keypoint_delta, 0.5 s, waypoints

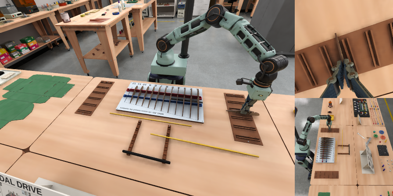R 489 590 497, 0 100 1, 31 -1 95, 3. Base. Camera 611, -5 68 73, 100 7 0

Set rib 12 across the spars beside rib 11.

R479458505502500503497500495 B500500500
